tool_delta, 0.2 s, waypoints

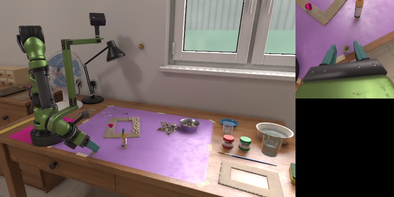R -237 456 718, 42 75 50, 77 -1 -64, 54. Camera 502, 0 32 95, 100 0 0

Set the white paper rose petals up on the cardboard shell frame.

R490500520500500500488
